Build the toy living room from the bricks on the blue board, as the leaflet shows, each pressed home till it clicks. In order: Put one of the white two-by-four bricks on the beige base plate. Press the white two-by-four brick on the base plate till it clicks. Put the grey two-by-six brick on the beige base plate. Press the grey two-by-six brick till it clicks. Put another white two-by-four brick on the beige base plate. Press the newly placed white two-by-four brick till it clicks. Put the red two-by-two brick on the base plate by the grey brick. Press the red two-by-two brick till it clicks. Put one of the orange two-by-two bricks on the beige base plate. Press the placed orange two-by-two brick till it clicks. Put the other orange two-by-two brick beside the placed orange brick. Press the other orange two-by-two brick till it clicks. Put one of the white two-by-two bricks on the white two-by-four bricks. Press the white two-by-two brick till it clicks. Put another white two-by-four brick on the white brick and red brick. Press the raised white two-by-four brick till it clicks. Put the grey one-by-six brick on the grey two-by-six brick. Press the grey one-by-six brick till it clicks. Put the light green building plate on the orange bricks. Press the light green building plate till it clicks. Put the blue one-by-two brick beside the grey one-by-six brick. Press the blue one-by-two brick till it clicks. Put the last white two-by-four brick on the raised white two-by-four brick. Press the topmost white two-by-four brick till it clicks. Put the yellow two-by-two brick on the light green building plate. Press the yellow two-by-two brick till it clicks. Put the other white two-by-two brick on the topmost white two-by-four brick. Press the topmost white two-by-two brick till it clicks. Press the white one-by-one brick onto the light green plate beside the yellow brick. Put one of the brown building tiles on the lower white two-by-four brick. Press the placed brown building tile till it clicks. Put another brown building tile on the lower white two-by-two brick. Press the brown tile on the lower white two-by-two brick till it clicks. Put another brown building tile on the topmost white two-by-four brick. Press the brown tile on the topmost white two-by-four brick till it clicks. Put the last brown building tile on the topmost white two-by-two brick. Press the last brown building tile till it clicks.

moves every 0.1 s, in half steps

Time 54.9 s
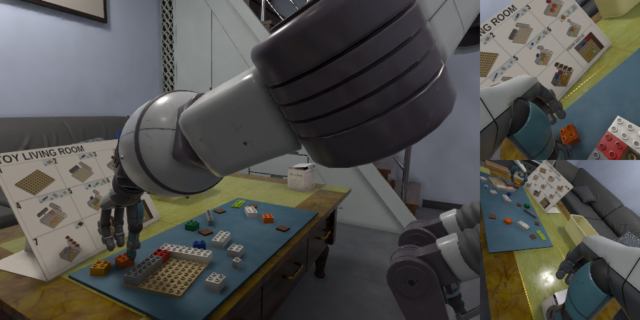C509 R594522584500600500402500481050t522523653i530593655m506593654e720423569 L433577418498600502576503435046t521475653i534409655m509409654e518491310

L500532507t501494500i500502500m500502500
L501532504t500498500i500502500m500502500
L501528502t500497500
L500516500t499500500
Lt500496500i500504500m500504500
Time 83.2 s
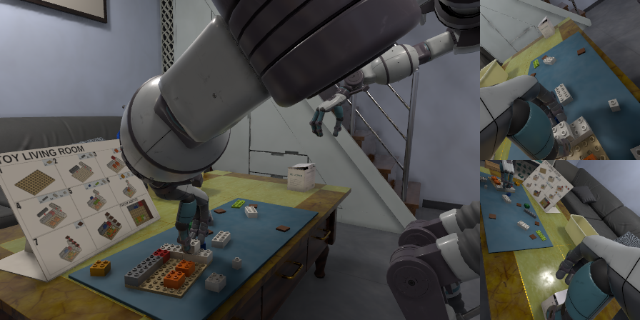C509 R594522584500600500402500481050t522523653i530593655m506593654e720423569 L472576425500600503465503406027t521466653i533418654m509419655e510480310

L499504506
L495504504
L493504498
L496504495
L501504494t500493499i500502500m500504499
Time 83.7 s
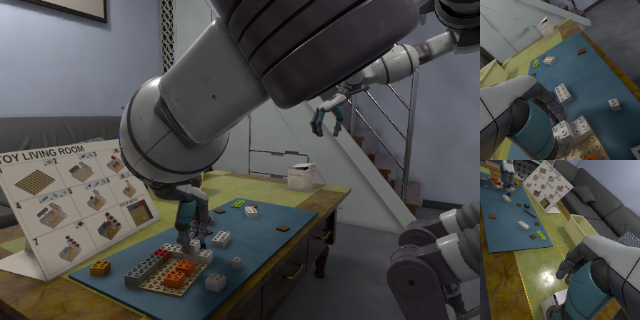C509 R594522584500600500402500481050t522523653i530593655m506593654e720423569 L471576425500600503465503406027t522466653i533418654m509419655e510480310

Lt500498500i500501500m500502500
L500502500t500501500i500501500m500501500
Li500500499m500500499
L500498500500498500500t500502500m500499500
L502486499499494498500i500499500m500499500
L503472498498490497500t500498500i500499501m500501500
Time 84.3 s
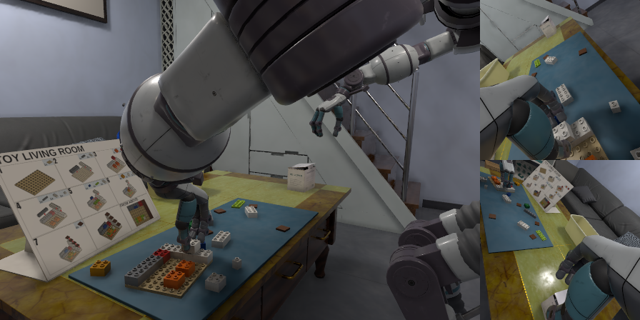C509 R594522584500600500402500481050t522523653i530593655m506593654e720423569 L472574424500600503467503406031t521468653i533416654m509417655e511480310

L502470499497492500500t500494499i500501500m500503498
L502480499t501491498i500503499m500504498
L500492500500498500500t500500501i500502500m500499500
Lt500503501
hold
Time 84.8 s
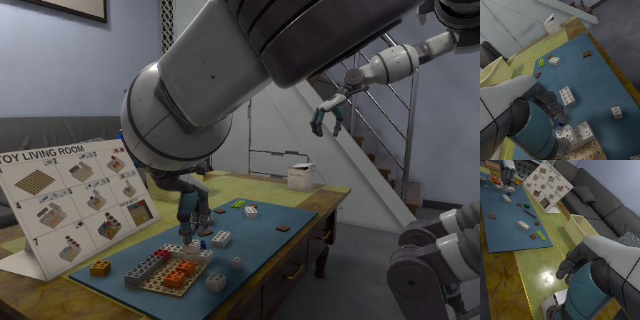C509 R594522584500600500402500481050t522523653i530593655m506593654e720423569 L472571424500600502471502404027t522465653i533418654m509418654e510477308

Lt500499500m500501500
L500498500t500495500i500504500m500505500
Li500505500
Lt500495500m500505500
Lt500496500i500505500m500504500
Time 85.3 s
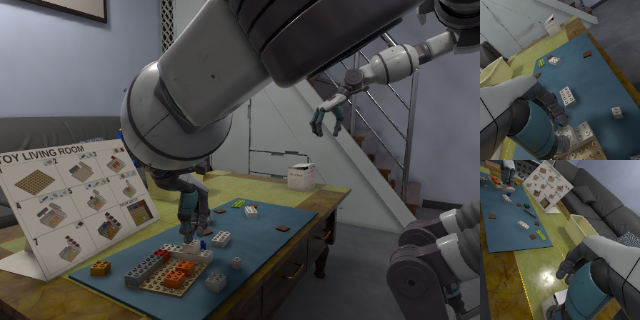C509 R594522584500600500402500481050t522523653i530593655m506593654e720423569 L472571424500600502470502404017t522460653i533422655m509424654e510477308

Lt500497499i500501499m500501499
Lt500499500i500501500m500501500
hold
Lt500496499i500502500m500502500
Lt499500500i500501500m500501500
Lt500499500
Lt500502500i500501500
L500502500t500501500i500501500
L500506500
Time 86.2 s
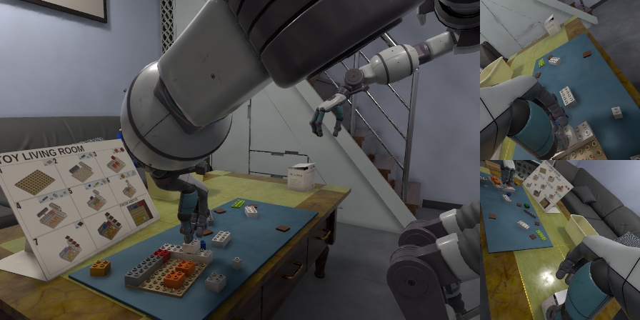C509 R594522584500600500402500481050t522523653i530593655m506593654e720423569 L472571424500600502470502404012t521458653i533426654m509426654e510477308

L501508502
L501510502
L502512499
L502516499m501498501
L503520498
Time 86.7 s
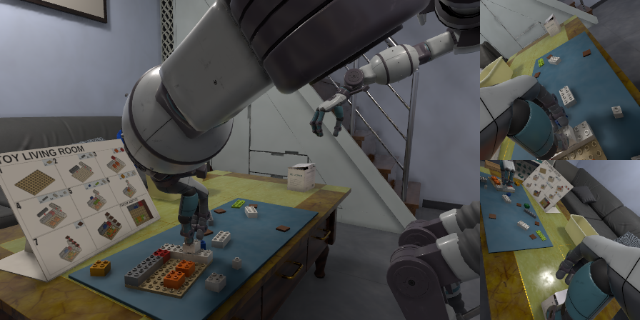C509 R594522584500600500402500481050t522523653i530593655m506593654e720423569 L472572425500600503470503405012t521458653i533426654m509427653e511478308

L502524496
L504526495t500496499i500501500m500499501
L502530493t500495499i500502499m500500501
L504532495
L502532493t501494499
hold
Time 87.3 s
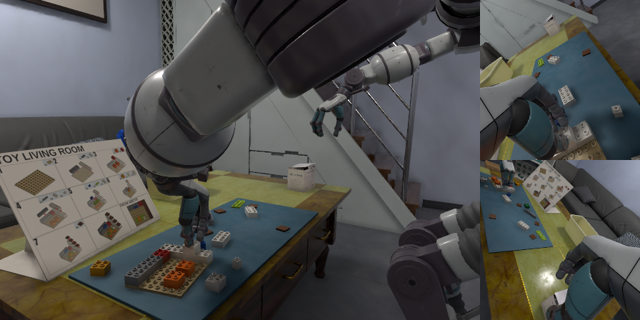C509 R595522584500600500402500481050t522523653i530593655m506593654e720423569 L472573425499600503470503405010t520459653i533427653m509428650e511479308

hold
L501516494t502495499
L499500496t501498500i500499501m500497504
L501484502498494497500t501501500i500497501m500496504e494482495
L505470506499484498500t501505501i500495501m500494503
L512466516499468498500t500508500i500493500m500492501
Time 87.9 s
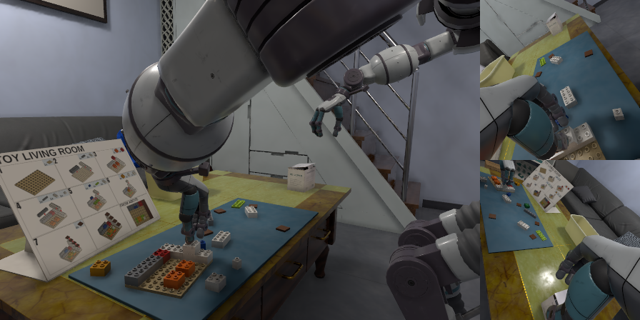C509 R594522584500600500402500481050t522523653i530593655m506593654e720424569 L472570425500600502475502403013t521458653i533425654m509425654e510475307

L518474524500452500500t500510500i500491500m500491500
L523486530500444500500t500511500i500489500m500490500e517498482
L521492531500444500500t500512500i500489500m500489500e532530486
L523498530501444502500t500509500i500491500e543554490
L522502529501442502500i500495500m500495500e548566496
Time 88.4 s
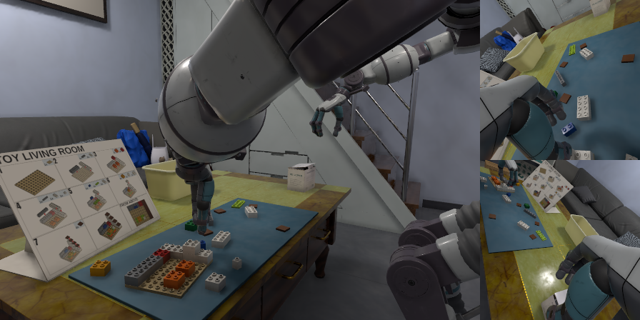C509 R594522584500600500402500481050t522523653i530593655m506593654e720423569 L477567432500600501520501402043t521474653i533410654m509410654e516478303

L523504530501440502500
L523506533500438503500
L524508535500434503500
L525508536500432503500
L524510535500432503500
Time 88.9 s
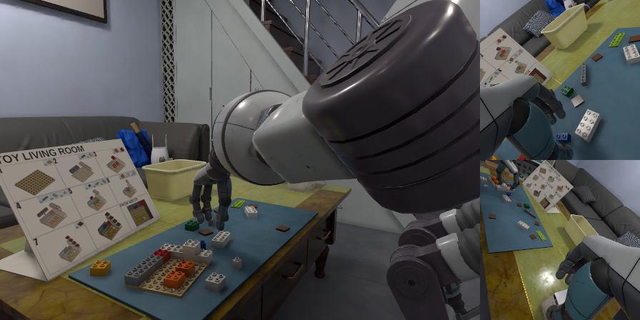C509 R594522584500600500402500481050t522523653i530593655m506593654e720423569 L483568440500600502568501427047t521476653i533408654m509408654e530502309

L525514536498432504500
L525518533498434504500
L522526529498448504500
L515530519498464504500
L507522510498482501500
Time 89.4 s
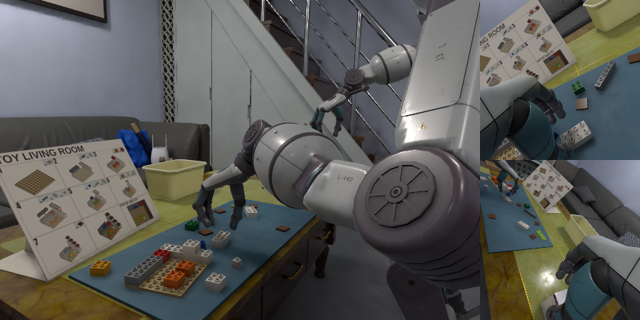C509 R594522584500600500402500481050t522523653i530593655m506593654e720423569 L488573448498600502594503467048t521476653i533408654m509408654e548527327

hold
hold
L502502499498500501500
hold
hold
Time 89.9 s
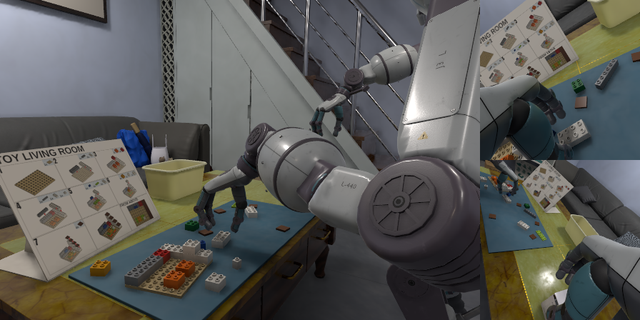C509 R594522584500600500402500481050t522523653i530593655m506593654e720423569 L488574448497600501595503470048t521476653i533408654m509408654e550528329

L498512507e494500505
L497524512t500497500i500501500m500502500
L497532512t500498500i501500500m500501500
L499534508t501494500i500502500m500502500
L500532503t500499500i500501500
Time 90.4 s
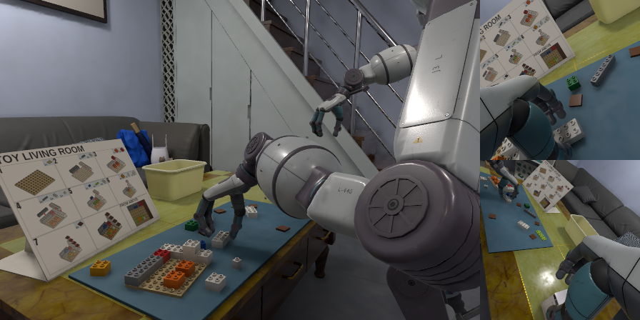C509 R594522584500600500402500481050t522523653i530593655m506593654e720423569 L488580450498600501595503470043t522472653i534409654m509410654e550530331

L500528500t500497500i500504500m500504500
Lt500497500i500504500m500505500
L500506500i500504500m500505500
Lt500496500i500504500m500505500
Lt500497500i500504500m500505500
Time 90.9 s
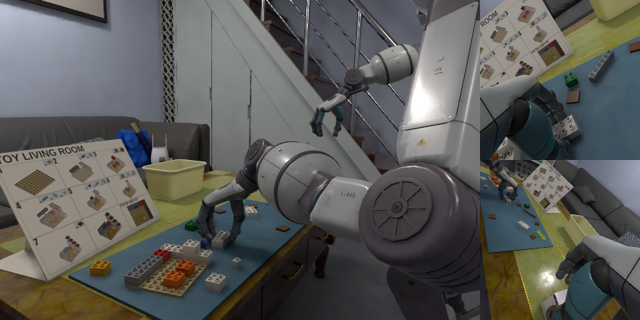C509 R594522584500600500402500481050t522523653i530593655m506593654e720423569 L488583450497600501595503470033t522468653i534415654m509416654e551530331

Lt500497500i500504500m500505500
Lt500496500i500504500m500505500
Lt500501500i500504500m500499500
Lt499500500i499500500m500501499
Lt500496499i500501500m500503499
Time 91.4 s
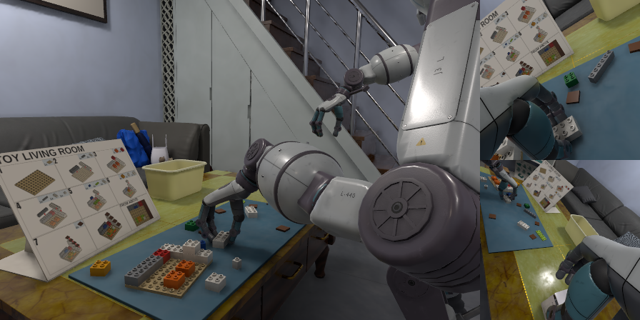C509 R594522584500600500402500481050t522523653i530593655m506593654e720423569 L488583450497600501595503470030t521469653i533418655m509418655e551530331

Lt500491498i499502499m500505498
Lt501489498i500504499m500505499
L500496500
L500480500i500504499m500505499
L498460501500502500500
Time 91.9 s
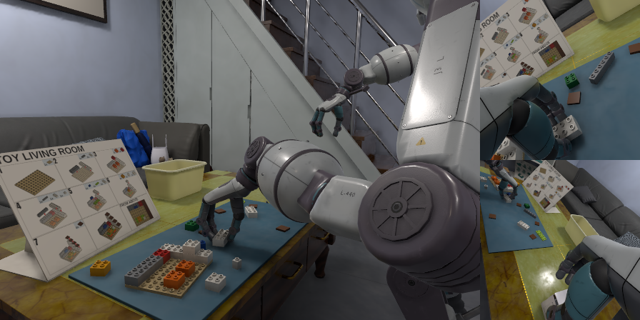C509 R594522584500600500402500481050t522523653i530593655m506593654e720423569 L488581450497600501595503470027t522466653i534418654m509419655e551530331

L493444498500508500500e472480486
L488440491500516500500e458466474
L479442486499530498500e442444454
L471448479499546498500
L461458472499558498500
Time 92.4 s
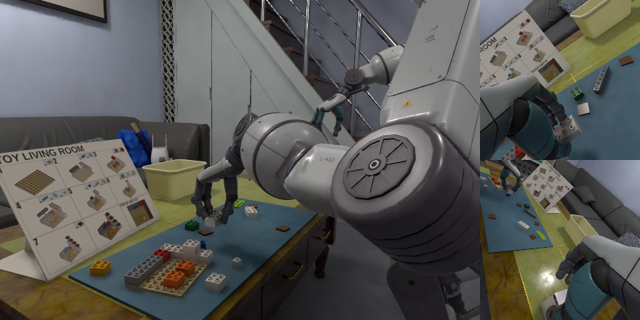C509 R594522584500600500402500481050t522523653i530593655m506593654e720423569 L483567447497600500585503447027t522466653i534418654m510419655e540519323

L456472468500564497500
L453482468500568497500
L453488468500568497500
L455492467502566496500
L455496467502562496500
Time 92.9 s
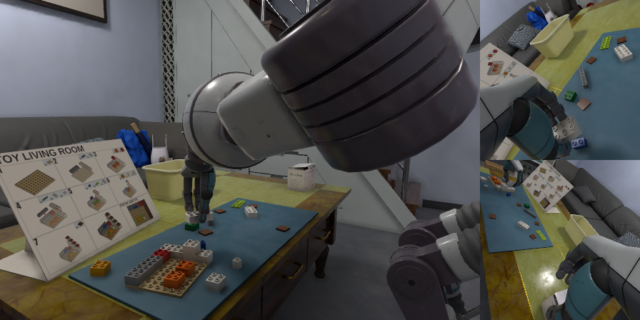C509 R594522584500600500402500481050t522523653i530593655m506593654e720423569 L472563439499600500542501409027t522466653i534418654m510419655e520492309

L456500468503560498500
L457504470503558498500e455444504
L458508471500558497500e464468515
L458512471500558497500
L461520475502556499500
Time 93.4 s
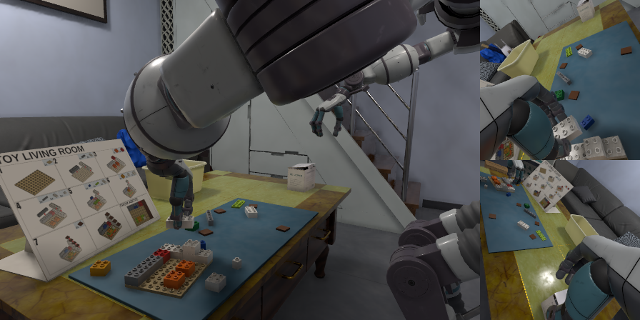C509 R594522584500600500402500481050t522523653i530593655m506593654e720423569 L462565431499600501492501400027t522466653i534418654m510419655e510480310

L467530477502548499500
L475538484500536497500
L488542491499520498500
L495536496499508498500
L500520500
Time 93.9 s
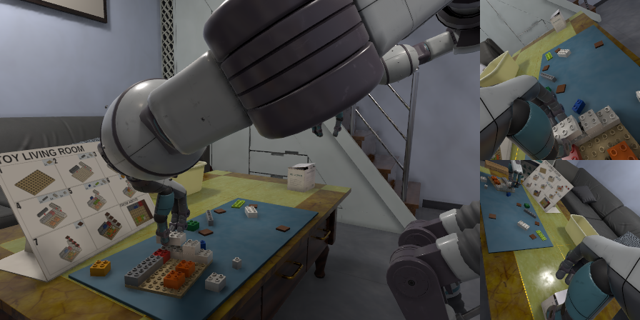C509 R594522584500600500402500481050t522523653i530593655m506593654e720423569 L458574429501600502470503405027t522466653i534418654m510419655e509487317

hold
L500500500498500501500
hold
hold
L506506498502504503500
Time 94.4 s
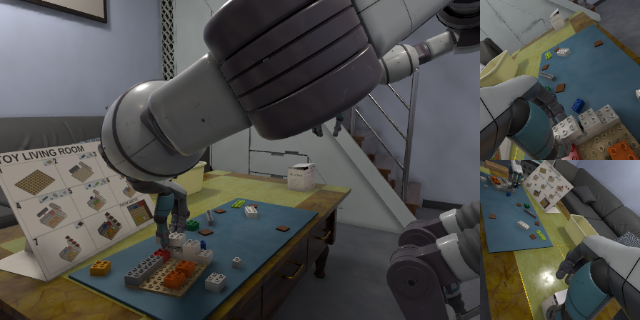C509 R594522584500600500402500481050t522523653i530593655m506593654e720423569 L458574429500600502470502405027t522466653i534418654m510419655e509487318

L512512496504508505500t502491498m499506498
L510512497
L504508499
L501506502
L500508500
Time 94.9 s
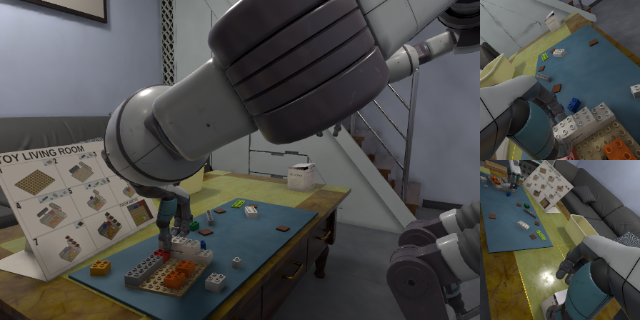C509 R594522584500600500402500481050t522523653i530593655m506593654e720423569 L459576428498600503467503406027t523467653i534418654m509420655e510488317

L502506499
L504504499
L504504502
L499506506
L496504501
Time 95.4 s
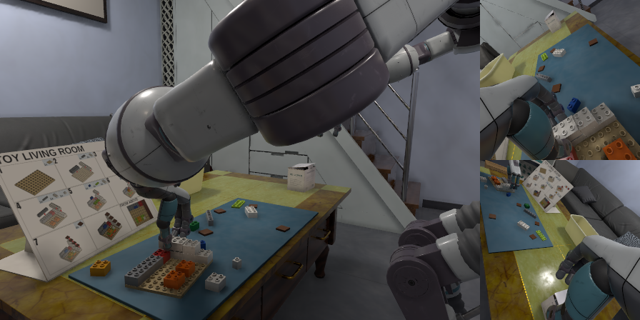C509 R594522584500600500402500481050t522523653i530593655m506593654e720423569 L460576429498600503467503406027t522467653i534419654m509420655e510488317

L495504496
L498504494
L502504493t500493499i499502500m500504499
L502504496t500498500i500501500m500502500
L501504502t500501500i500501500m500501500
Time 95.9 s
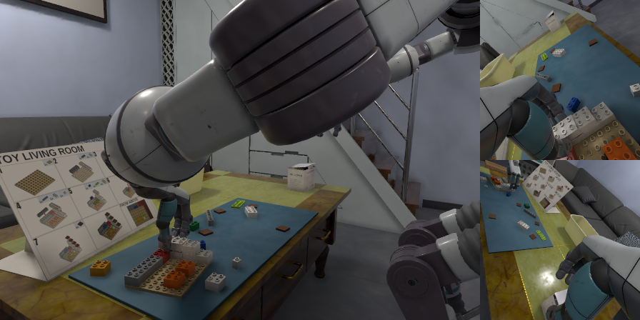C509 R594522584500600500402500481050t522523653i530593655m506593654e720423569 L460576428498600504467503406028t522467653i534418655m509419655e510488317

Li500500499m500500499
L500498500t501501500i500499500m500499500
L503484498500498497500t501501500i500498500
L505470496499496496500t501499500i500501500m500501500
L505470496t500499500
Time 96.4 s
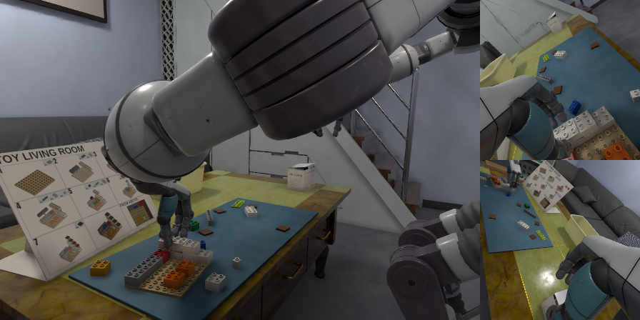C509 R594522584500600500402500481050t522523653i530593655m506593654e720423569 L460573428500600503468503405030t523468653i534417654m509418655e510487316

L502478499499498498500t500498500i500502500e494484495
Lt499499500m500499500e494490499
L498496501t499499500i500500501
Li500499500
Lt499498500i500501500m500503500
Lt499495500i500505500m500506500
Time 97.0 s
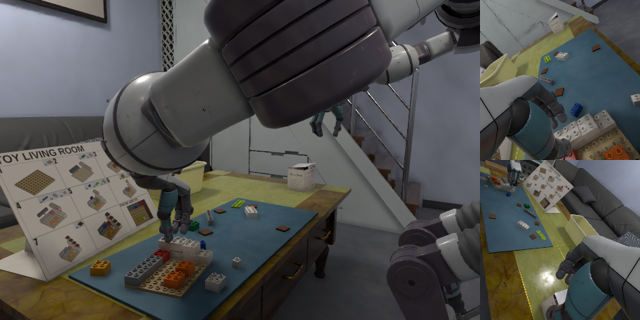C509 R594522584500600500402500481050t522523653i530593655m506593654e720423569 L460571428501600503469503405028t522467653i534418655m509418655e509485315

hold
L500500500t500495500i500505500m500505499
Lt500495500i500504500
Lt500497499i500502499m500503499
Lt500499500i500502500m500501500
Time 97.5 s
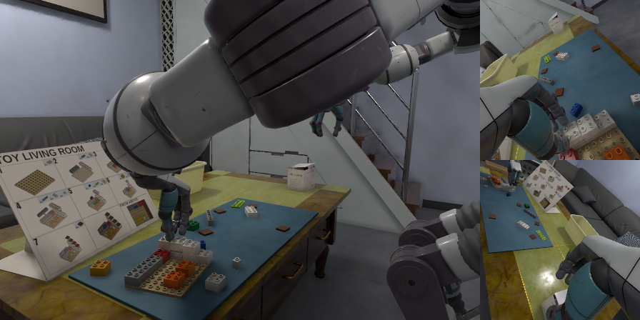C509 R594522584500600500402500481050t522523653i530593655m506593654e720423569 L460571428501600503469503405013t522459653i534425654m509426654e509485315

Lt500499500
Lt500496500i500503500m500501500
Lt500501500i500501500m500499500
L500502500t499500500i500499500
L500506500t500501500m500499500
L500508500i500499500
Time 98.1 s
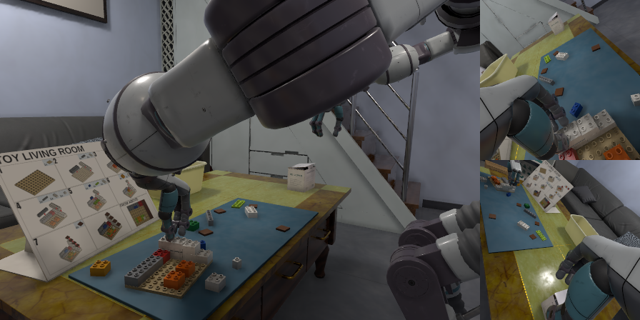C509 R594522584500600500402500481050t522523653i530593655m506593654e720423569 L460571428501600503469503405013t521459653i534426655m509425654e509485315

L500510500
L500512500
L502514499
L503518498m500500501
L503522498
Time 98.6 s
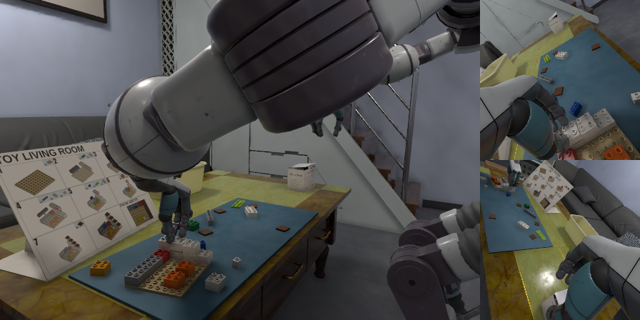C509 R594522584500600500402500481050t522523653i530593655m506593654e720423569 L460573428500600503469503405013t521459653i534426655m509426653e509486316

L503526498
L504530495m500499502
L504532495
L504536495
L504540495
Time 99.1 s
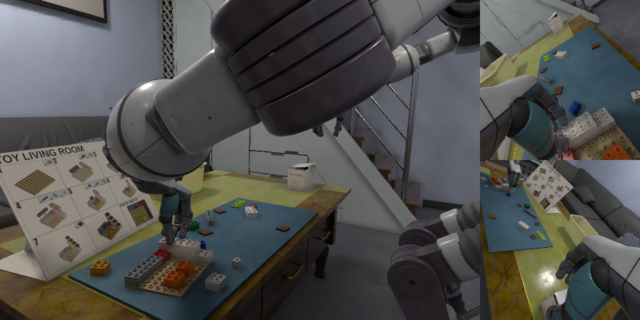C509 R595522584500600500402500481050t522523653i530593655m506593654e720423569 L461574428500600504469503405013t521459653i534426655m509426653e510486316

Lt501499500m500498502
L504540495t501496499i500502499m500500501
Lt501494499i499503499m500501500
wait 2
L502520496t501495499i500502500m500501501
L500502497t501498500i500501500m500500501
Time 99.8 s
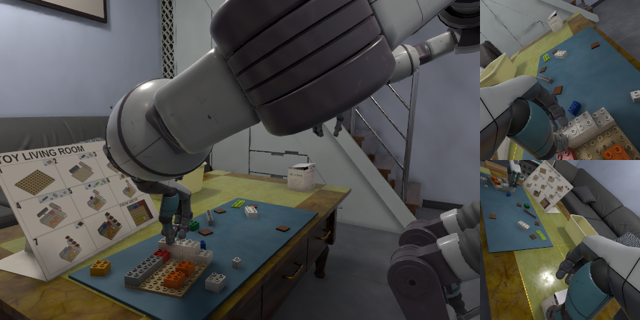C509 R595522584500600500402500481050t522523653i530593655m506593654e720423569 L461573428500600503469503405012t520458653i533426654m509426653e510486316

L500482497498500497500t501501500i500498500m500499501
L502462499497500500500t501502500m500498501
L501448502496500501500
L501452502
L497472500
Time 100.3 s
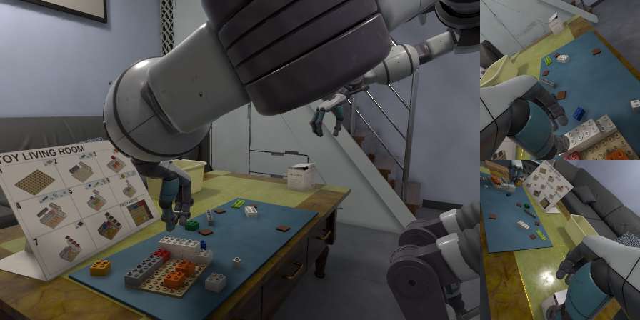C509 R594522584500600500402500481050t522523653i530593655m506593654e720423569 L461564428500600500469500405016t521460653i533424654m509424654e508482314

L497490500500500500500
hold
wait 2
Lt500501501i500497501m500501500
Lt500512503i499484504m499507495
Lt500526504i498466504m498522471
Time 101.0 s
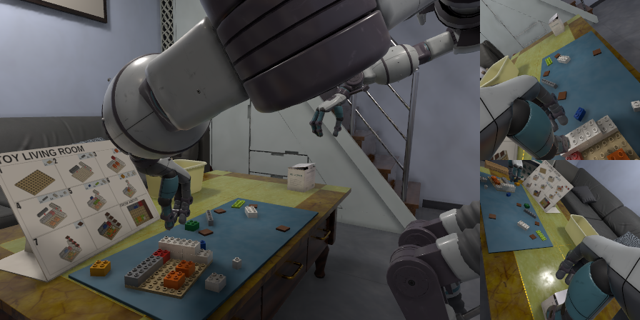C509 R594522584500600500402500481050t522523653i530593655m506593654e720423569 L461564428500600500469500405020t521463654i533420656m509425653e508481314

Lt500543500i491460500m499522452
Lt500542496i493469497m500514452
Li493477494m501500468
Lt500514497i495487496m501499485
Lm501499493
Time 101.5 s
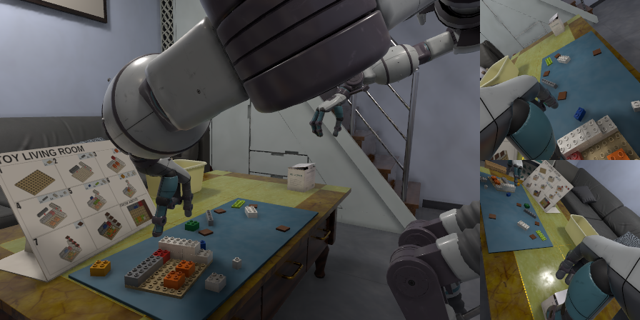C509 R594522584500600500402500481050t522523653i530593655m506593654e720423569 L461564428500600500469500405083t521512652i524372654m508445596e508482314

hold
hold
L505502519500496500500t501497501i500504501e495500506
L509502538500492500500t501495501i500505501
L515504566500484500500t500495501i500504501
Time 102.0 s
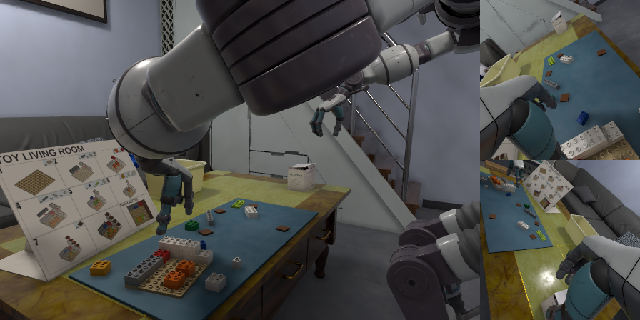C509 R594522584500600500402500481050t522523653i530593655m506593654e720423569 L462564433500600500472500404079t522510653i522375654m509446593e507482315

L518506587500480500500i500502501
L524506607501476502500
L526508616501474502500
L526508621501472502500
L526506621503472500500
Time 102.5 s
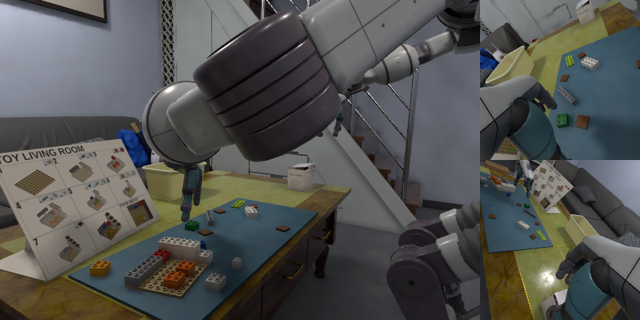C509 R594522584500600500402500481050t522523653i530593655m506593654e720423569 L467566460500600500494500400077t521508653i522376655m509446593e505494330

L528510619503474500500
L526510613501474502500
L523512596501478502500e502544572
L518514577501482502500
L513516560502486503500
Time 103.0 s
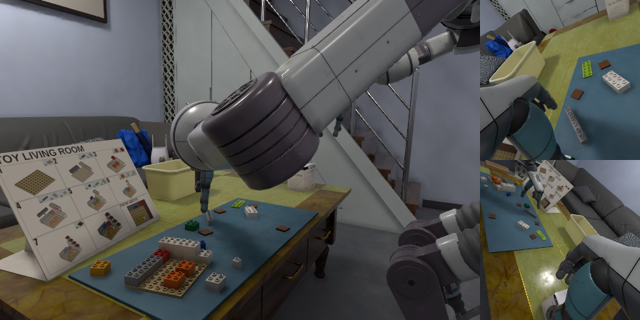C509 R594522584500600500402500481050t522523653i530593655m506593654e720424569 L472569485501600501513501401077t521508653i522376655m509446593e505506349

L510520550501488502500
L507526532501492502500
L505528519
L502520509
hold
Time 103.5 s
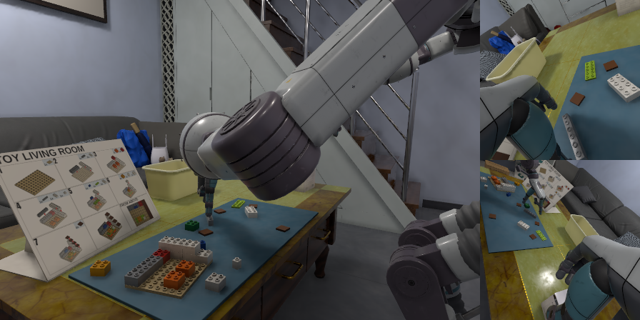C509 R594522584500600500402500481050t522523653i530593655m506593654e720423569 L474574491500600501518501402077t521508653i522376655m509446593e507511356

hold
hold
L504510502500498500500
L508522507t500497500i499502500
L509532508
L506532505t500494501i500505501m500500499
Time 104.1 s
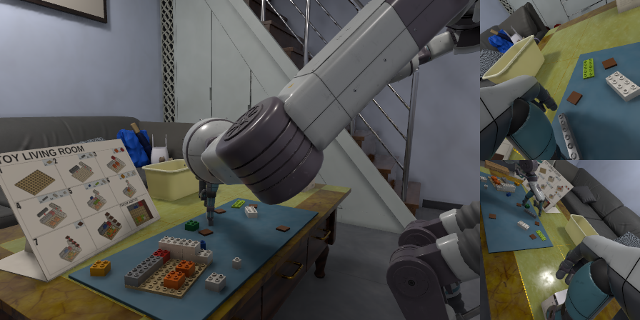C509 R594522584500600500402500481050t522523653i530593655m506593654e720423569 L475579493500600501519501402073t521505653i521378655m509446593e509513357

L504532502t500499500i500502500m500500501
L503528500t500497501i500503501m500500499
L500516500t500500499i500499500m500500501
Lt500496500i500502500
Li500502499
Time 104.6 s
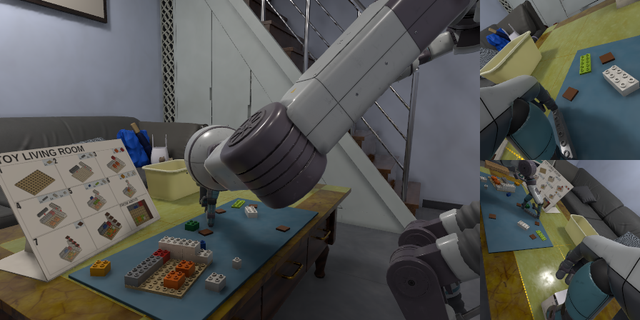C509 R594522584500600500402500481050t522523653i530593655m506593654e720423569 L475583493500600501519501402067t521501653i521382655m509446593e510515358

L500500500t500495500
Lt500496500i500502499
Lt500496500i500504500
Lt500496500i500505500
Lt500498500i500503500m500500499
Lt500494500i500506501m500500497
Lt500490501i501509502m500501496
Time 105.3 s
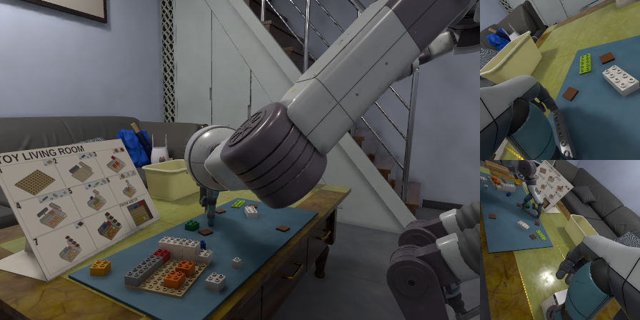C509 R594522584500600500402500481050t522523653i530593655m506593654e720423569 L475583493500600501519501402062t521497653i521385654m509446592e510515358

Lm500500496
L500498500t500489501i501511501m500500496
L500482500m500500496
L499464498m500500496
L496448491500502500500m500500496
